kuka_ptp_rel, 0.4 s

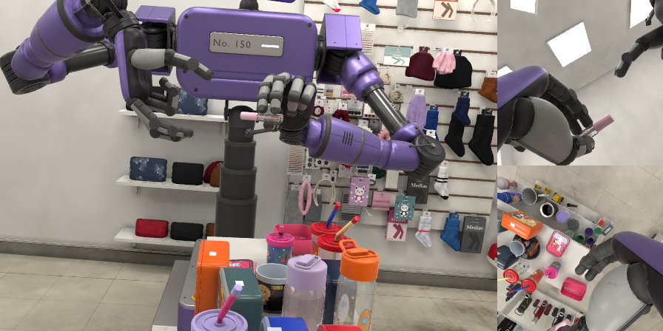R joints 74 42 -51 104 91 -81 152, 787 -117 364, 16 95 -28, 5 -29 -95, 118, tips 26 12 218, 42 155 220, 11 157 219, -17 71 115, -37 69 104. L joints 46 34 -70 127 -59 -64 85, 765 68 342, 95 -20 -25, -24 7 -97, 14, tips 26 -61 217, 41 -101 218, 11 -101 219, -18 -75 98, -39 -73 89. Torso joints 355. Camera 1954 2 455, -98 2 -20, 1 100 7

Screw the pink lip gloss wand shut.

R: PTP_REL {A1 5.70, A2 -1.38, A3 -5.74, A4 1.25, A5 -12.10, A6 -4.05, A7 -10.09}
R: GRIP(102.9)
R: SET_thumb({thumb_x 0.1, thumb_y 1.2, thumb_z 0.0})
R: SET_index({index_x 0.0, index_y -4.0, index_z 0.0})
R: SET_middle({middle_x 0.0, middle_y -6.0, middle_z 0.1})
L: PTP_REL {A1 5.03, A2 4.19, A3 2.93, A4 6.83, A5 27.28, A6 -3.30, A7 -10.61}
L: GRIP(0.0)
